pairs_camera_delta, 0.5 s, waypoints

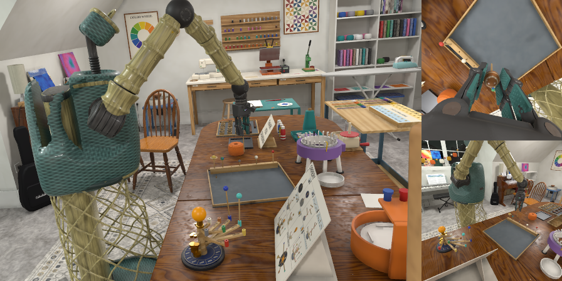R 166 -48 1769, 9 94 33, -82 25 -51, 28. Base. Camera 1560, -8 -94 -32

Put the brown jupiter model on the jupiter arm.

position x=-54 y=+46 z=-188 rotation rx=-0.2 ry=+1.2 rz=+1.2 grip=-28 | base forward=+0 left=+0 turn_left=+0.0
